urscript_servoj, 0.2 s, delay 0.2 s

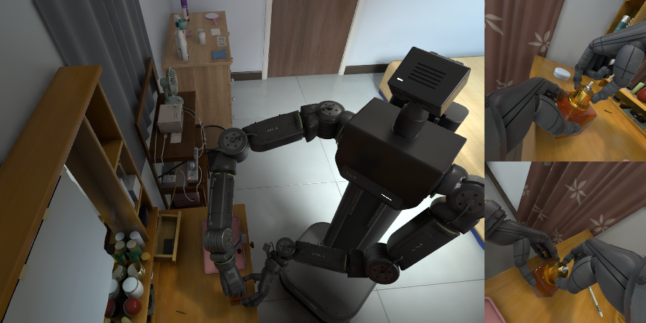R joints 80 39 -105 78 113 -39 -46, 565 -140 842, -1 -4 -100, 34 94 -4, 11, tips 11 23 104, 16 56 105, 5 36 58, -8 34 52, -17 33 47. L joints 29 -7 -71 63 -49 -64 167, 549 -132 795, 72 -57 -41, -62 -78 -1, 52, tips 13 -10 105, 18 -75 107, 4 -74 106, -10 -75 102, -23 -72 92. Torso joints 729. Base. Camera 771 92 1805, -47 -46 -75, -70 72 0
servoj([1.3978, 0.6754, -1.8406, 1.3577, 1.9638, -0.6767, -0.7986]) # right
rq_move(220) # right
set_thumb([0.011, 0.023, 0.104]) # right
set_index([0.016, 0.056, 0.105]) # right
set_middle([0.005, 0.036, 0.058]) # right
set_ring([-0.008, 0.034, 0.052]) # right
set_little([-0.017, 0.033, 0.047]) # right
servoj([0.5045, -0.1199, -1.2375, 1.1008, -0.8475, -1.1181, 2.9063]) # left
rq_move(90) # left
set_thumb([0.013, -0.010, 0.105]) # left
set_index([0.018, -0.075, 0.107]) # left
set_middle([0.004, -0.074, 0.106]) # left
set_ring([-0.010, -0.075, 0.102]) # left
set_little([-0.023, -0.072, 0.092]) # left
set_torso([0.729])
set_base([0.000, 0.000, 0.0000])

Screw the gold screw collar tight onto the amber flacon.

servoj([1.6429, 0.6517, -2.2300, 1.5975, 1.2477, -0.3586, 0.5042]) # right
rq_move(255) # right
set_thumb([0.017, 0.048, 0.095]) # right
set_index([0.016, 0.031, 0.095]) # right
set_middle([0.005, 0.036, 0.055]) # right
set_ring([-0.008, 0.034, 0.050]) # right
set_little([-0.017, 0.033, 0.045]) # right
servoj([0.5054, -0.1191, -1.2369, 1.1036, -0.8445, -1.1205, 2.9025]) # left
rq_move(138) # left
set_thumb([0.012, -0.052, 0.091]) # left
set_index([0.017, -0.063, 0.108]) # left
set_middle([0.004, -0.053, 0.103]) # left
set_ring([-0.010, -0.068, 0.102]) # left
set_little([-0.024, -0.073, 0.092]) # left
set_torso([0.727])
set_base([0.000, 0.000, -0.0003])
